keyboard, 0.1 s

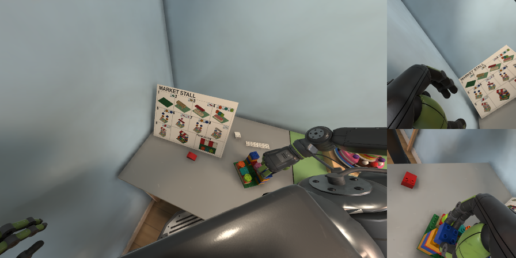R 308 533 198, -1 100 -1, -98 -2 -21, 25, tips 15 27 124, 24 67 125, 6 67 125, -10 43 56, -22 42 51. L -344 365 -4, 33 64 69, -29 77 -57, 42, tips 15 -18 124, 24 -76 126, 6 -75 125, -10 -40 66, -21 -39 59. Base. Head -19 51. Camera 636, 0 77 63, 100 0 0

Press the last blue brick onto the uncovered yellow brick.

R> f2 k1 x15
